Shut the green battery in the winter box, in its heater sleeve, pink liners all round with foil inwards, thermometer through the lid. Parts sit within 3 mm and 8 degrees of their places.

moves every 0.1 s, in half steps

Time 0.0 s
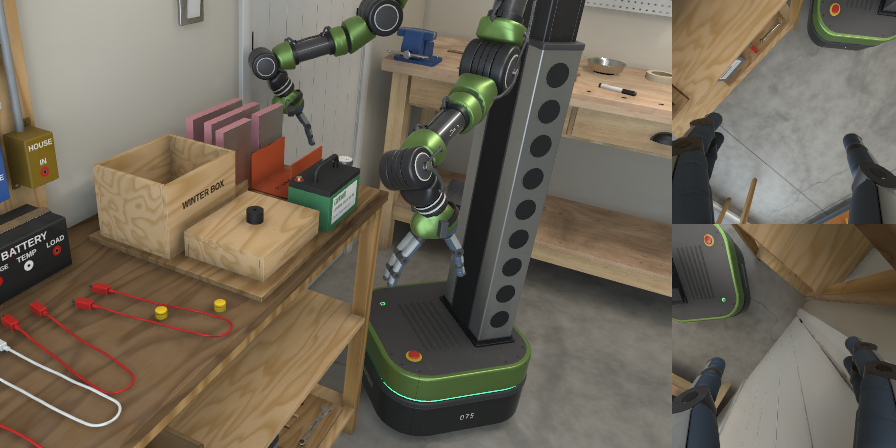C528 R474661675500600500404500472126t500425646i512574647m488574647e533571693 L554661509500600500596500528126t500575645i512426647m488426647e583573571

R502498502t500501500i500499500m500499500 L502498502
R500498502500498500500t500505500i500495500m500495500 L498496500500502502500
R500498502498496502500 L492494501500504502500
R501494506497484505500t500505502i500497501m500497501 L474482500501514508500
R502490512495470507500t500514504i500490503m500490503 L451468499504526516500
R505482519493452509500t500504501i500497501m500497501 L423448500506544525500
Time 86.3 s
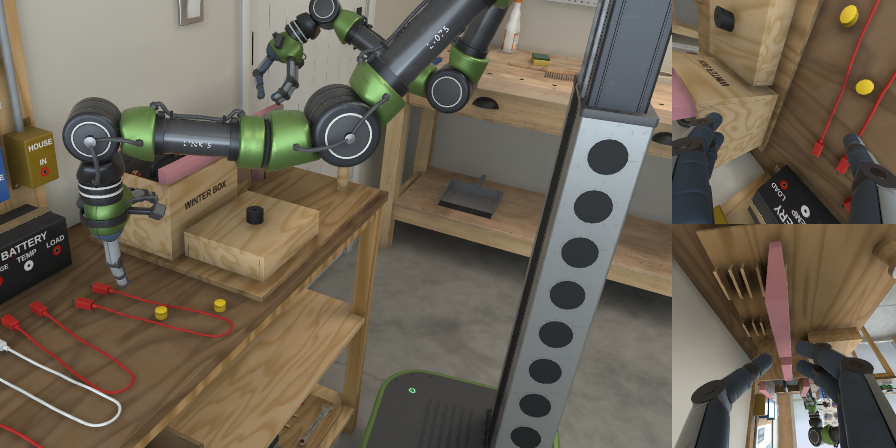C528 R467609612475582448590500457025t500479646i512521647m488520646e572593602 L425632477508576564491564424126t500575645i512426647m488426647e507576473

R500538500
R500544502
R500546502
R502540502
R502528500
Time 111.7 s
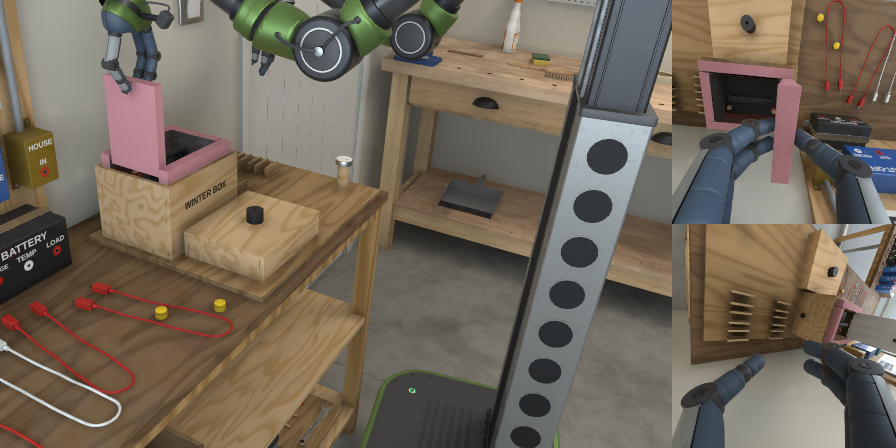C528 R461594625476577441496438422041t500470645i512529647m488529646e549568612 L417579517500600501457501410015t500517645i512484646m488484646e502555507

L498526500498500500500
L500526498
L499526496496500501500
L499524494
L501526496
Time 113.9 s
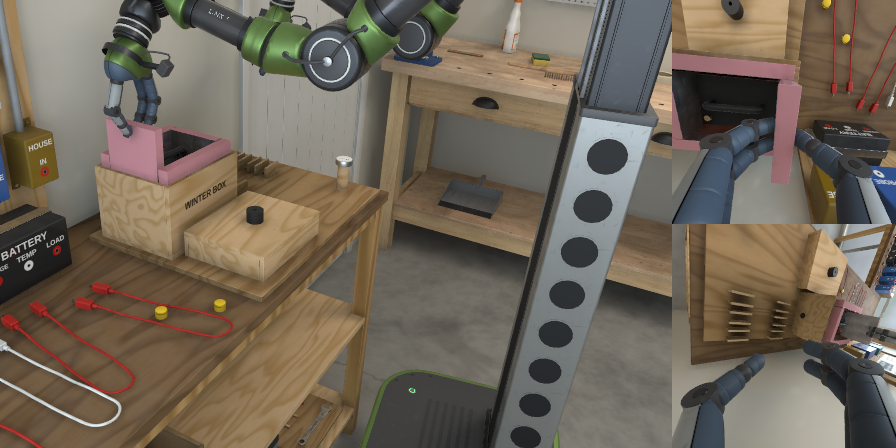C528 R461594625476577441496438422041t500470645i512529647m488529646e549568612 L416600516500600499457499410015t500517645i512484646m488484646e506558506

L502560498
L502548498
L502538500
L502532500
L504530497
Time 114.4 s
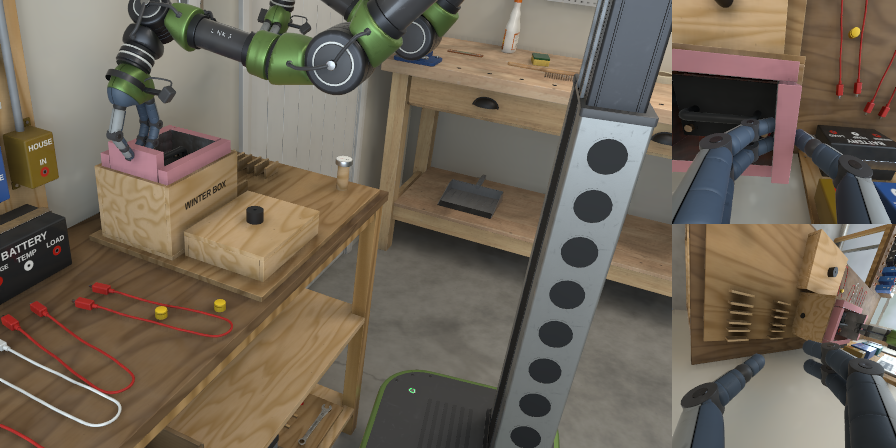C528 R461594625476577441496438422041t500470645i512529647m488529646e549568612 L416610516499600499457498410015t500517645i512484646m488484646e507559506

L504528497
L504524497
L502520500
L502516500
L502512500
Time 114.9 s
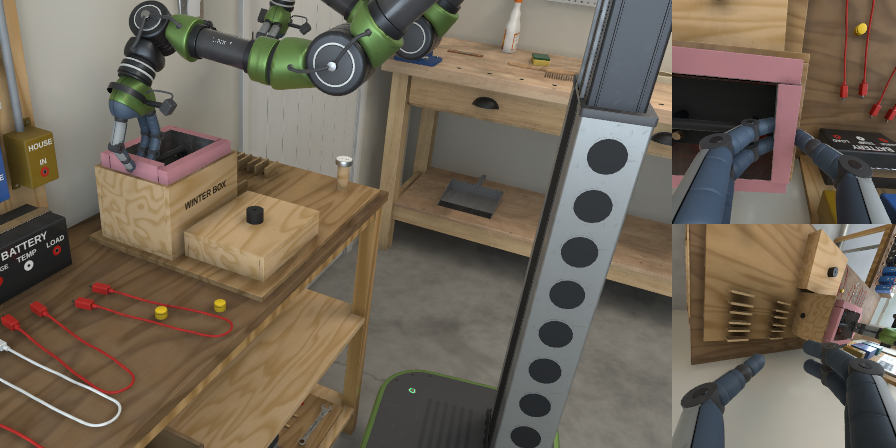C528 R461594625476577441496438422041t500470645i512529647m488529646e549568612 L416615516499600499457498410015t500517645i512484646m488484646e507559505

L502508498502500500500
hold
hold
hold
R502498498498502500500 Lt500492497i500508497m500508497
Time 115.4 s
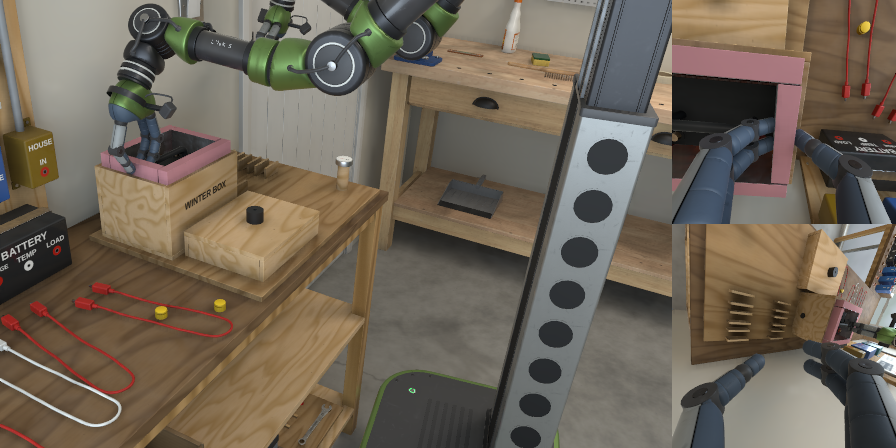C528 R461594625476577441496438422041t500470645i512529647m488529646e549568612 L416616516500600500457499410015t500517645i512484646m488484646e507559505

R499500494496508499500 Lt500497499i500503499m500503499
R496502486492522499500 L502494500t500501500i500499500m500499500
R493504479488538498500 L502486500t500502500i500498500m500498500
R488506472483556496500 L502468500t500503500i500497500m500497500
R487508468479568495500 L504452499t500504500i500496500m500496500
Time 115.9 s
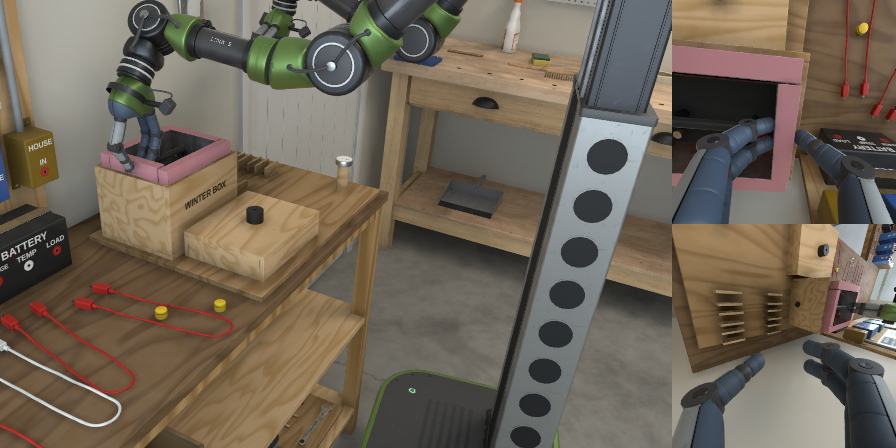C528 R459595622464573442478433429041t500470645i512529647m488529646e551569611 L416614516500600499457499410021t500520645i512482646m488482646e507559505

R487510468477578493500 L508446499t500510500i500490500m500489500
R490512471474582492500 L518452501500498500500i500490500
R490512473474582490500 L547462505500496500500t500507500
R492514475474582488500 L580472510500494500500
R494512477472582488500 L619482514500492498500
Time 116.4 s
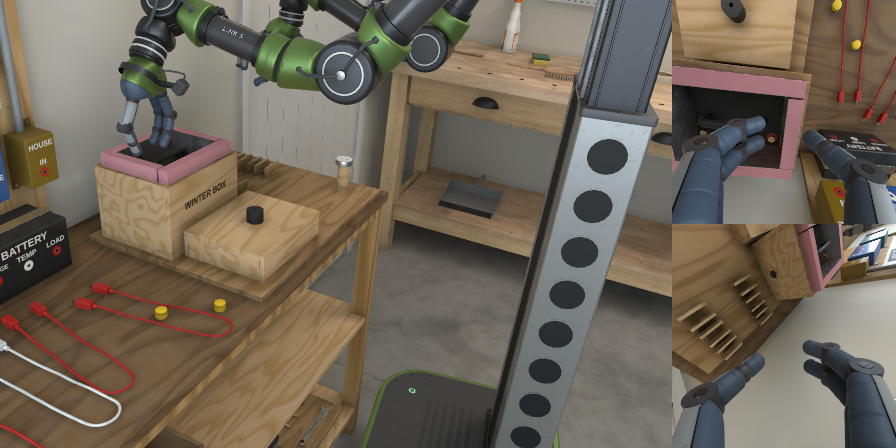C528 R455597617440567457443426464041t500470645i512529647m488529646e557572607 L424606517499600499459499409041t500530645i512471646m488471646e511563505

R496512476472582488500 L648492516500492498500
R498510476470582486500 L663516518501492496500
R500508476469580484500 L663542518
R502508471467580481500 L650578516499500496500
R501506469464578479500 L634602514500506498500
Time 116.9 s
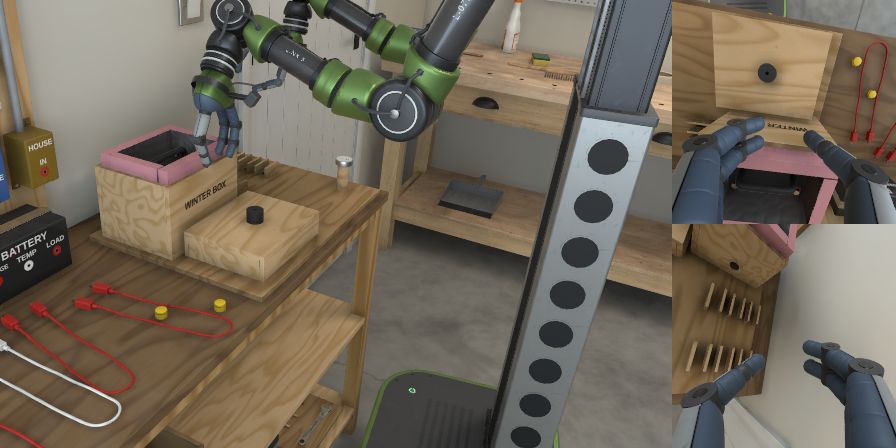C528 R455599612429568481430431516041t500470645i512529647m488529646e561575603 L454612521500600500462500408042t500530645i512471646m488471646e534575501

R505504467460576478500 L611610514500508500500
R506502463458572474500 L591600511500508500500
R510500460455570470500 L562574507500506500500
R512496456452566467500 L539546504500504500500
R513494454450562465500
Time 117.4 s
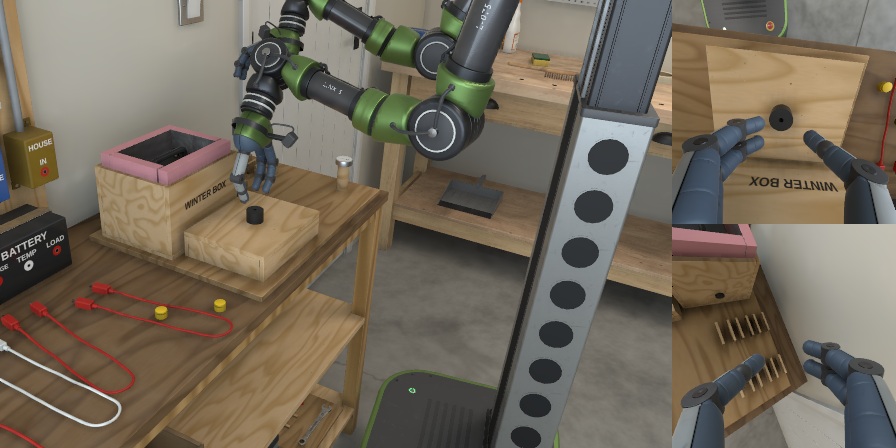C528 R456600605437577493439457567041t500470645i512529647m488529646e561575601 L469629522500600499458499409042t500530645i512471646m488471646e550580495

R515490449446558464500 L508508501
R512488448444554462500 L504502499
R510484446439550461500
R508482444435546461500
R503480443432542462500
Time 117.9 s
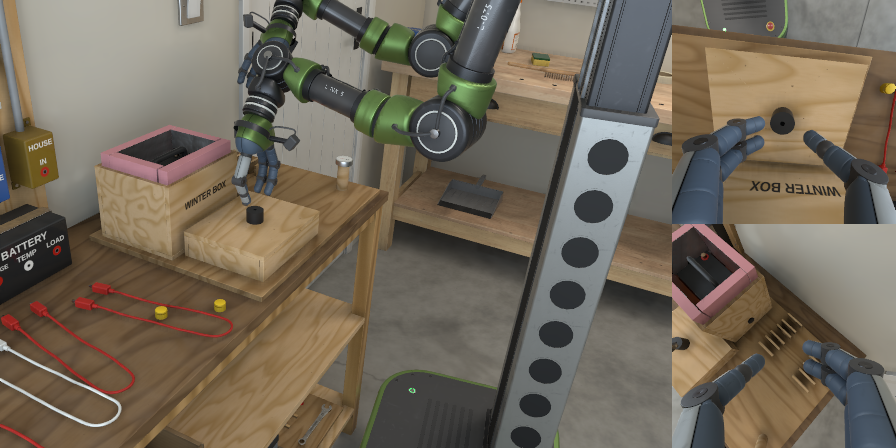C528 R458597594454586479464503593041t500470645i512529647m488529646e558574602 L469629522500600499458500409042t500530645i512471646m488471646e551580495

R500482443430540464500
R498482446430536468500
R497486454435532471500
R497488464444526478500
R496490476459518484500
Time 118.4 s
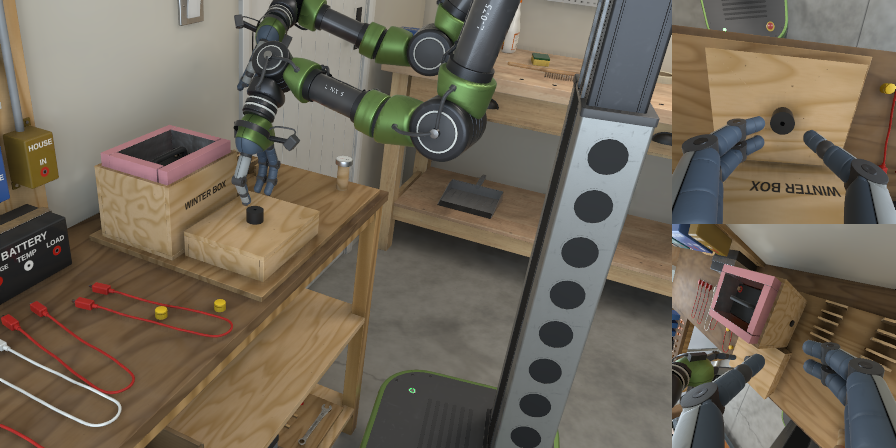C528 R457594584464580451491549587041t500470645i512529647m488529646e558573603 L469629522500600499458500409042t500530645i512471646m488471646e551580495

R500492484474512490500
R501496492
hold
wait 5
L502500502
hold
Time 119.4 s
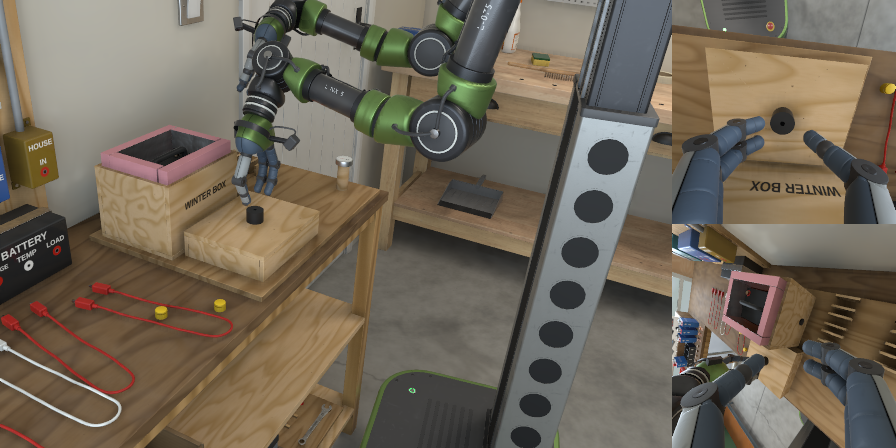C528 R457594582465577446496556583041t500470645i512529647m488529646e558574603 L469629523500600499458500409042t500530645i512471646m488471646e551580495

hold
L502498500
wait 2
L502500500
L502504500
L502514500
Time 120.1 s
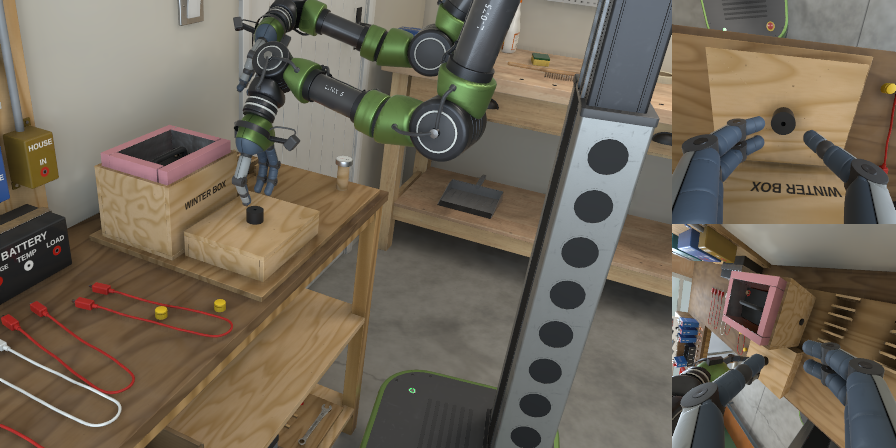C528 R457594582465577446496556583041t500470645i512529647m488529646e558574603 L469630523500600499458500409042t500530645i512471646m488471646e551580495

L502524498
L502536498
L500544498
L500544500
L502538500
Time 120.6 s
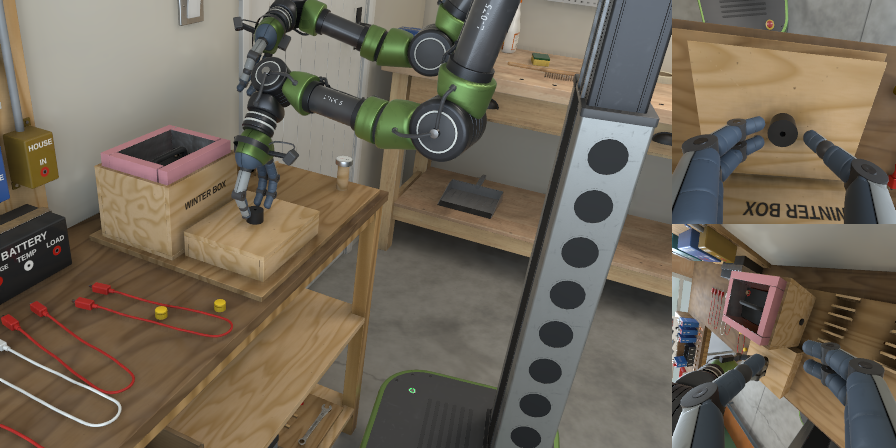C528 R457594582465577446496556583041t500470645i512529647m488529646e558574603 L469637523501600499458500409042t500530645i512471646m488471646e551580495

L502526500
L502518500
hold
hold
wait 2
Lt500496500i500504500m500504500
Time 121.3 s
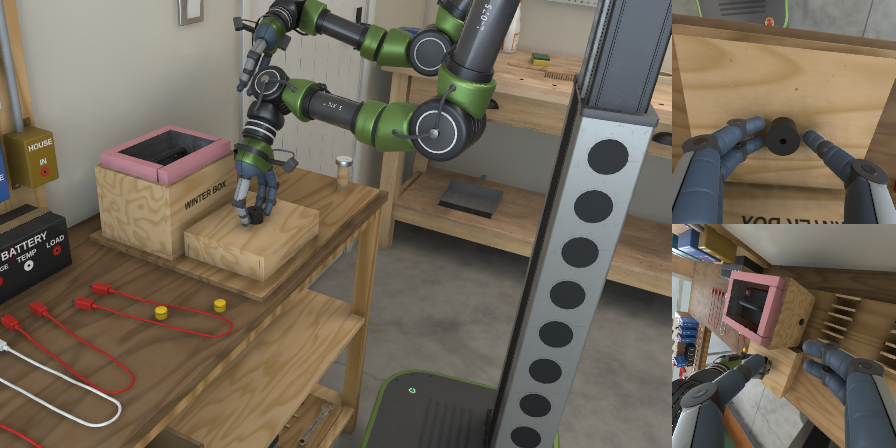C528 R457594582465577446496556583041t500470645i512529647m488529646e558574603 L469641523500600499458500409042t500530645i512471646m488471646e551580495

hold
Lt500496500i500504500m500504500
Lt500496500i500504500m500504500
Lt500496500i500504500m500504500
Lt500496500i500504500m500504500
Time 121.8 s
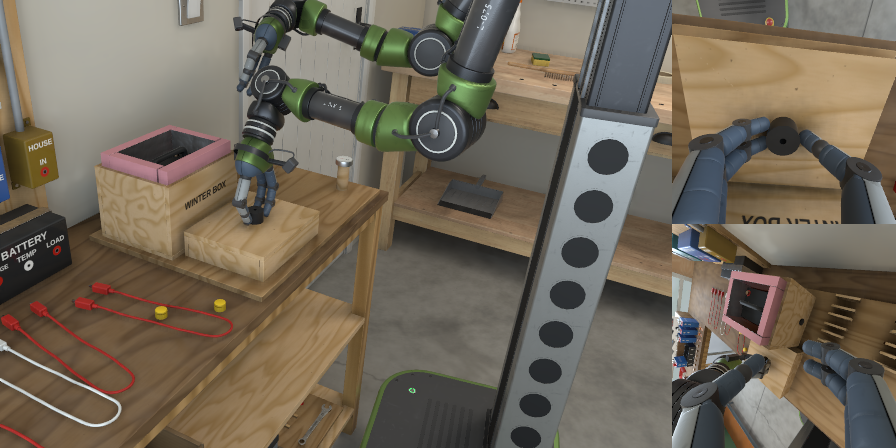C528 R457594582465577446496556583041t500470645i512529647m488529646e558574603 L469641523500600499458500409030t500524645i512477646m488477646e551580495

Lt500501500i500504500m500504500
Li500504500m500504500
Lt500499500i500500501m500499500
Lt500487496i500508497m500508497
Lt500476490i500517493m500517493
Lt500470485i500524489m500523490
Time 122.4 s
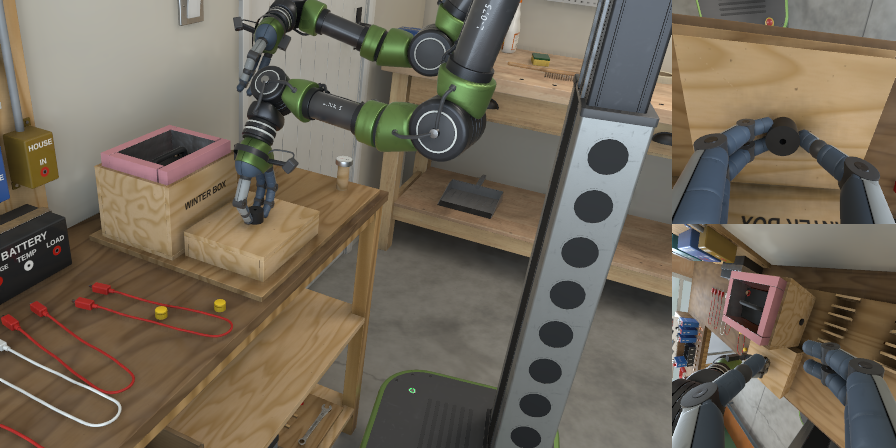C528 R457594582465577446496556583041t500470645i512529647m488529646e558574603 L469641523500600499458500409024t500521644i512480646m488481646e551580495

L502494500t500471486i500523490
L502488500
L502478500
L502466498
L503452495500502500500
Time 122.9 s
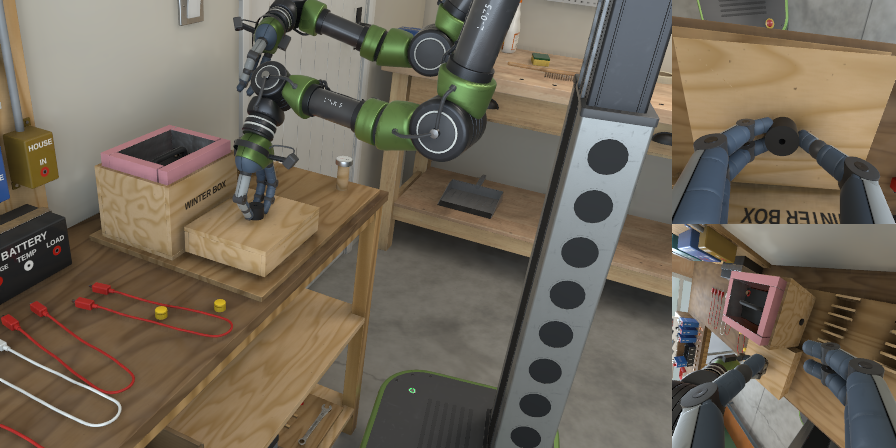C528 R457594582465577446496556583041t500470645i512529647m488529646e558574603 L469638523500600499458500409023t500521644i512480646m488481645e551580495

L507438491
L516422483498504498500
L523398476498508498500
L526374472497512496500
L524352472498516498500
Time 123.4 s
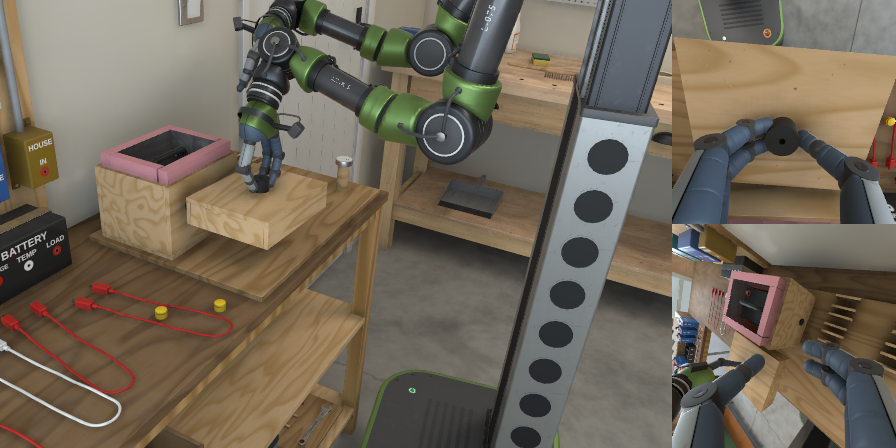C528 R457594582465577446496556583041t500470645i512529647m488529646e558574603 L472620519501600498453499412023t500521644i512480646m488481645e553581493

L511340480500520500500
L491336493501526506500
L465342511501530508500
L437352528501534508500
L413370541501530504500
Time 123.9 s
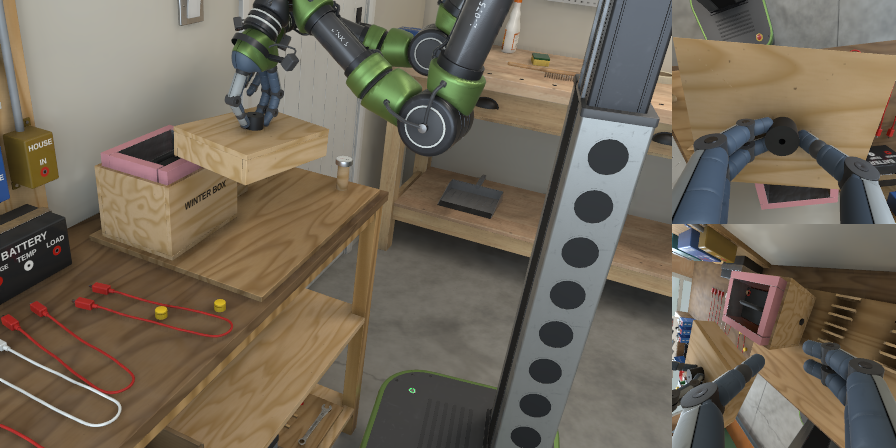C528 R457594582465577446496556583041t500470645i512529647m488529646e558574603 L467589520498600499437498422023t500521644i512480646m488481645e546579497

L388392549500522502500
L371420556500508500500
L359448560502492500500
L357486558502478498500
L364528553502466498500
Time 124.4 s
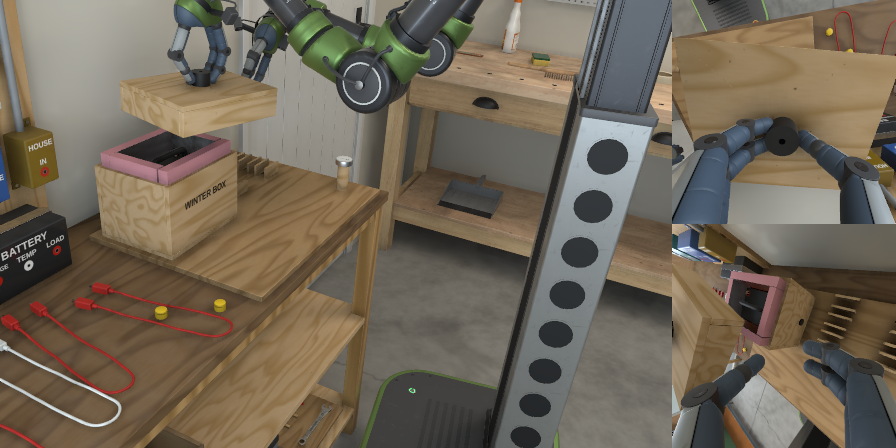C528 R457594582465577446496556583041t500470645i512529647m488529646e558574603 L440578531499600499438499422023t500521644i512480646m488481645e521567510

L387562541502462498500
L417582527500462500500
L448578514500468500500
L473558506500478500500
L488534502
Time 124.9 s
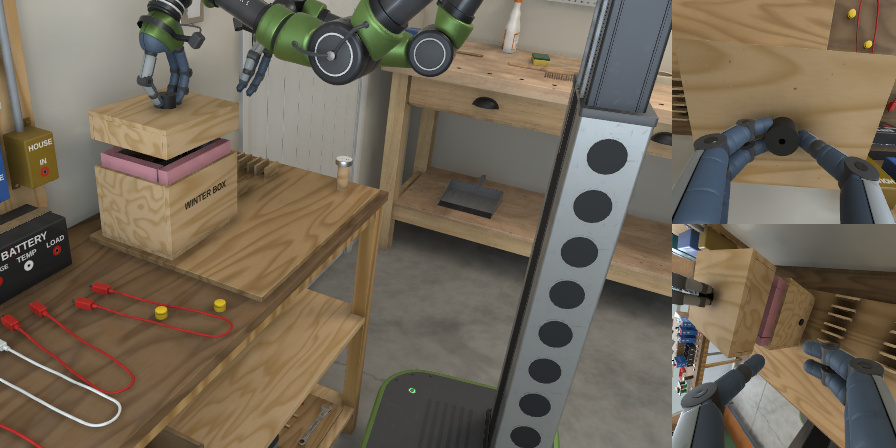C528 R457594582465577446496556583041t500470645i512529647m488529646e558574603 L426591536501600499456500410023t500521644i512480646m488481645e509558515

hold
L502504500
hold
hold
L504500499
L502502500
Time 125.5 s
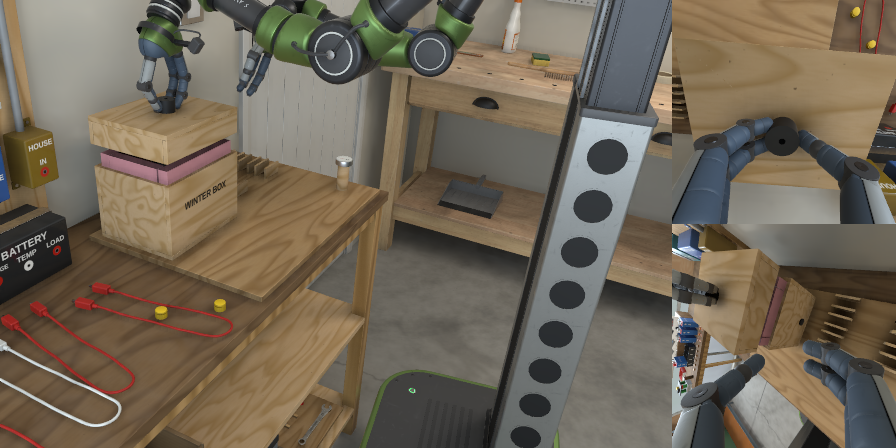C528 R457594582465577446496556583041t500470645i512529647m488529646e558574603 L425593536501600499457500410023t500521644i512480646m488481645e508557515

L502506498502502500500
L502512498
L504514497504502497500
L504518499
L504518499t500473487i500524489
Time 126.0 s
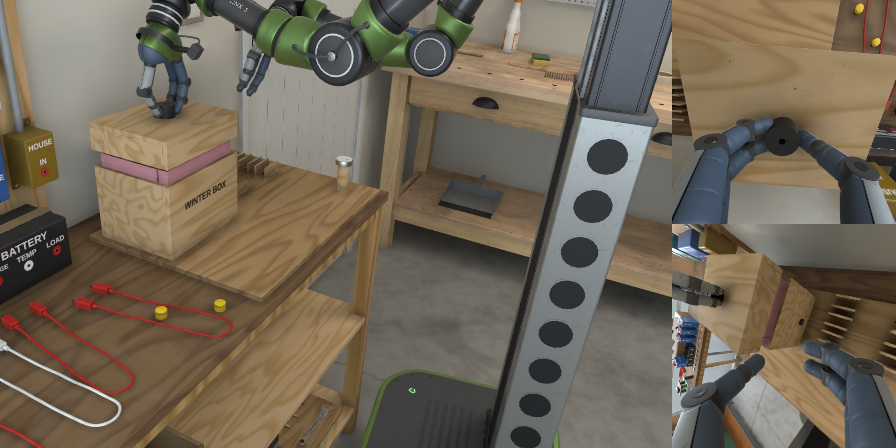C528 R457594582465577446496556583041t500470645i512529647m488529646e558574603 L425596536502600501456501410023t500521644i512480646m488481645e509558514

L502518500
L502516498
L502516498
L504518497
L504520499
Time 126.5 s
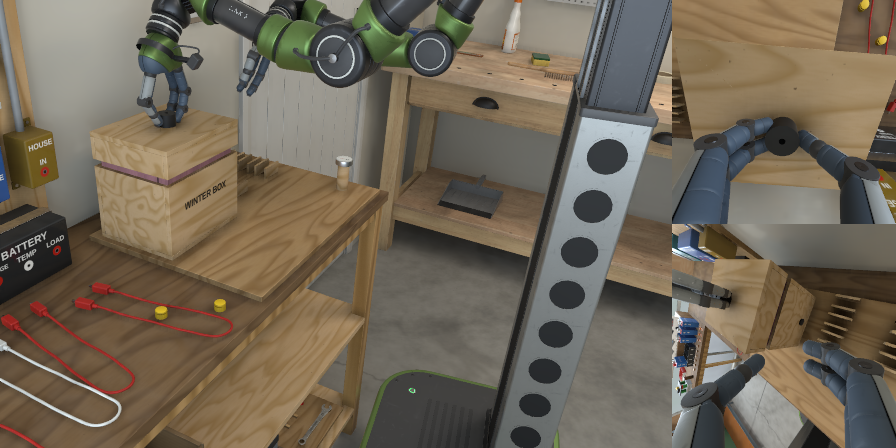C528 R457594582465577446496556583041t500470645i512529647m488529646e558574603 L425600536502600501456502410023t500521644i512480646m488481645e509559514

L502520500
L502518500
L502512500
hold
hold
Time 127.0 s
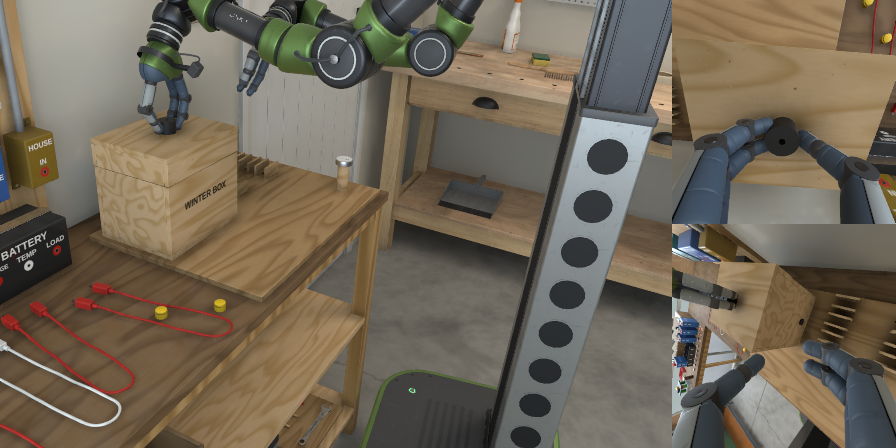C528 R457594582465577446495556583041t500470645i512529647m488529646e558574603 L425603536502600501456502410023t500521644i512480646m488481645e510559513

hold
hold
R506502499502500500500t500495500i500505500m500505500 L504506499t500486495i500513496m500512496
R514506502503502495500 Lt500501500i500501500m500501500
R535520507508508489500 L504502499t500501500i500499500m500499500
R556536512515514480500 L504494497t500502500i500497500m500497500
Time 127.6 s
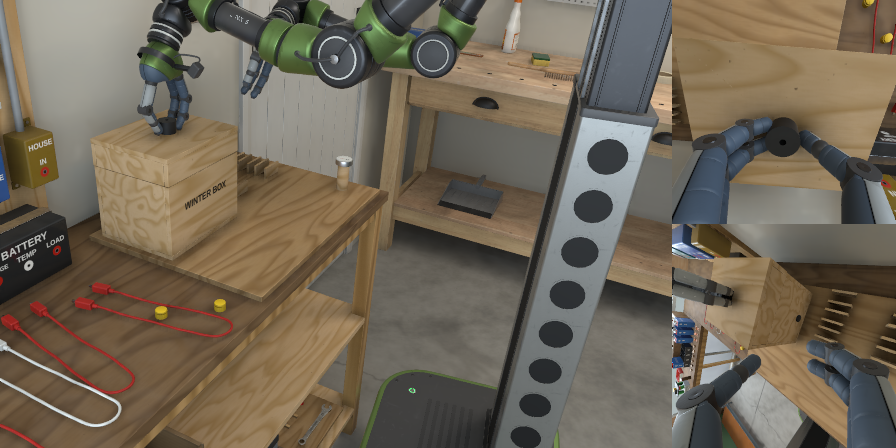C528 R460596583466579449499554584050t500466645i512533647m488533646e560574603 L425604536502600501456502410027t500523644i512479646m488480646e510559513

R586554519522524468500 L502474498t500502500i500496500m500496500
R611566524526532458500 L504452497t500505500i500494500m500493500
R628574527527542451500 L504440497t500506501i500494500m500494501
R634576530526548447500 L501438496t500504501
R634578532522554446500 L495454481504502499500t500502501
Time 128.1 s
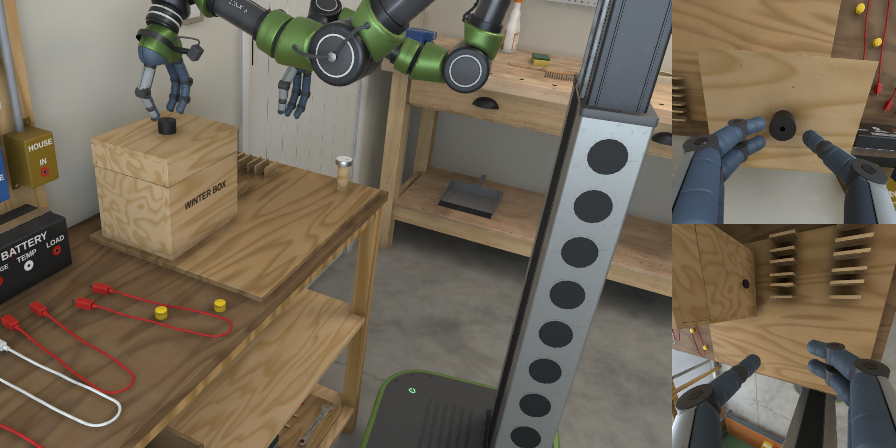C528 R482610589483594470534534587051t500466645i512533647m488533646e578580598 L425595536502600501456502410040t500529645i512472646m488472646e509558514

R630578533520558444500 L486472458510502497500m500499500
R624576530514562447500 L474490419517504491500m500499500
R617570527513562450500 L462498384525504488500
R603560523510556456500 L454502355530506487500
R586550519509548464500 L451504339535508491500
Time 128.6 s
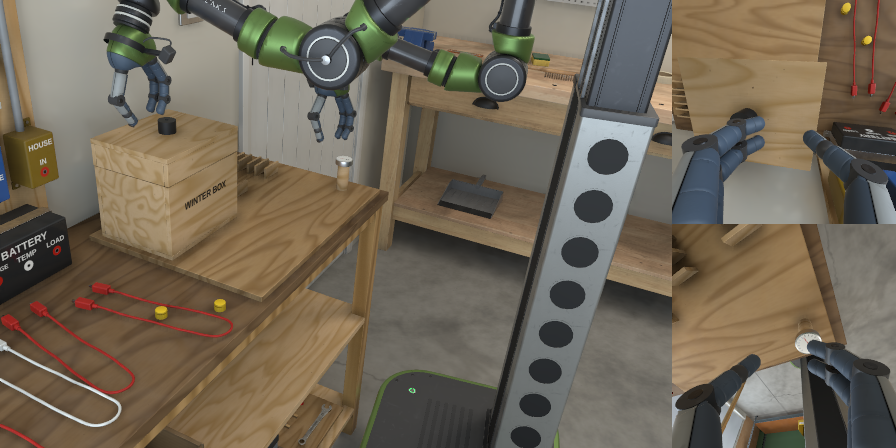C528 R506624595507598481574508567051t500465645i512533647m488533646e596582592 L419593517509598515454517413041t500530645i512471646m488472646e504557505

R561534513507534477500 L451504334535510493500
R539522506504522485500 L453504335536510495500
L459502350532510497500
L467502374528508500500
L478498410520504501500
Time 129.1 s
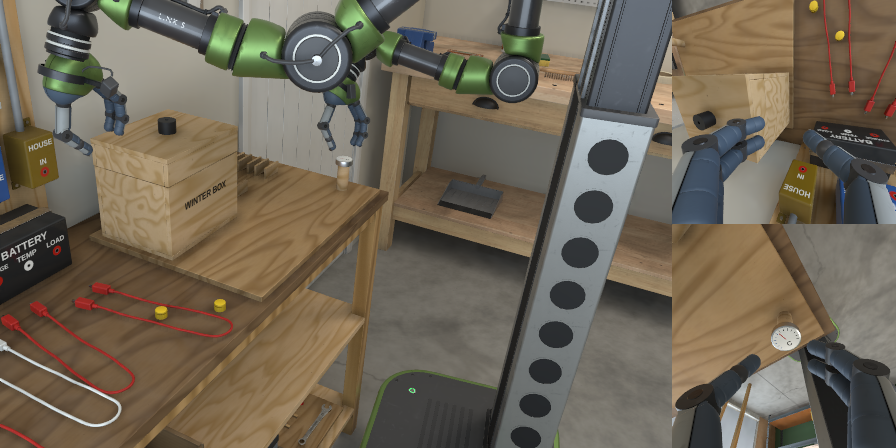C528 R512628596513597482582500557051t500465645i512533647m488533646e602582590 L410594488514592536449538423041t500530645i512471646m488472646e497553485

L490498445512502502500
L496496474
L500498490502500502500
hold
hold
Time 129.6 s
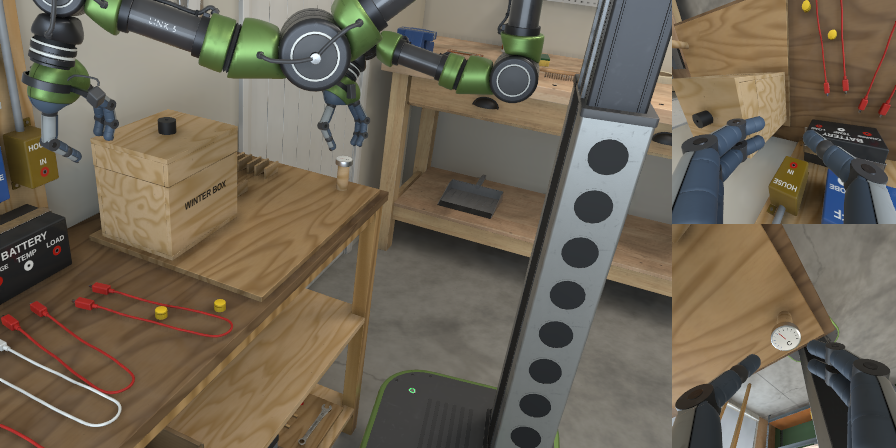C528 R512628596513597482582500557051t500465645i512533647m488533646e602582590 L409594483513591540449541425041t500530645i512471646m488472646e495551481

hold
hold
R502500502
R503500504 L504496501
L505496503
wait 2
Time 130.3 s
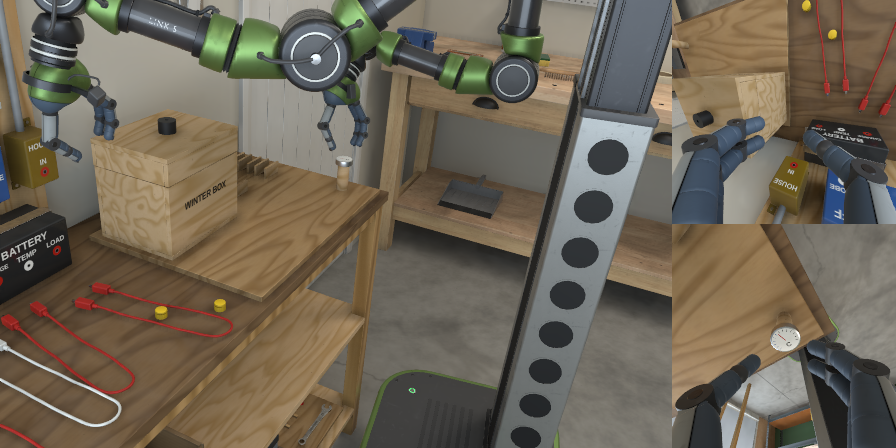C528 R512628596513597482582500557051t500465645i512533647m488533646e602582590 L409594483513591540449541425041t500530645i512471646m488472646e496551481

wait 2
R502500502
R502504502
R502514502
R502524502
R504536501
R504544501
